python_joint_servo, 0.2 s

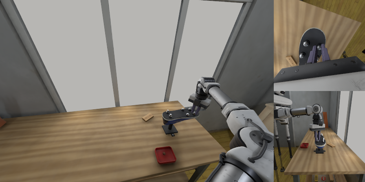R joints 54 102 -91 60 -79 95 45, 834 -262 184, 0 -1 -100, -62 -78 0, 15. Torso joints 611. Base. Camera 259 21 629, 85 20 -49, 23 -97 0
arm.servo_j([0.949, 1.784, -1.583, 1.052, -1.385, 1.662, 0.780])
arm.gripper.move(0.015)
torso.move(0.611)
base.move(0.000, 0.000, 0.000)

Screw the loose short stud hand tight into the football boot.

arm.servo_j([0.950, 1.797, -1.607, 1.055, -1.363, 1.650, 1.269])
arm.gripper.move(0.000)
